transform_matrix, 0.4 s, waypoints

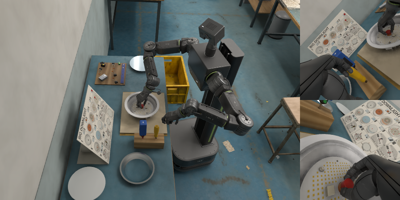R 505 32 61, 1 0 -100, 93 37 1, 15, tips 13 25 104, 19 51 105, 6 54 105, -9 36 47, -18 35 43. L 418 333 222, 0 0 -100, -91 42 0, 53, tips 13 -6 104, 20 -72 105, 5 -72 105, -8 -34 56, -18 -33 50. Base. Camera 847 1167 1410, -22 -64 -74, -96 28 5
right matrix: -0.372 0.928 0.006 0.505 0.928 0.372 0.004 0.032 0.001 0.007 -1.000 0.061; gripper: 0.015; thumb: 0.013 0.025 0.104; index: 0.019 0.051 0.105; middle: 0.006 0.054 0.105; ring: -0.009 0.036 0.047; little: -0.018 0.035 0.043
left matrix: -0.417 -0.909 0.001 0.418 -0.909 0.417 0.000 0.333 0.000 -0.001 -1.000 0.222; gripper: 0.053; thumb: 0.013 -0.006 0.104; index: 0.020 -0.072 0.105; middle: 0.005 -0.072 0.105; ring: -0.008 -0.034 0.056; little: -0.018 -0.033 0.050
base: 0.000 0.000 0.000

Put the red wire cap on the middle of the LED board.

right matrix: -0.372 0.928 0.005 0.505 0.928 0.372 0.003 0.032 0.001 0.006 -1.000 0.055; gripper: 0.000; thumb: 0.017 0.052 0.092; index: 0.017 0.036 0.100; middle: 0.005 0.040 0.098
left matrix: -0.418 -0.909 0.001 0.418 -0.909 0.418 0.000 0.333 -0.001 -0.001 -1.000 0.222; thumb: 0.012 -0.006 0.104; middle: 0.006 -0.072 0.105; ring: -0.008 -0.034 0.055
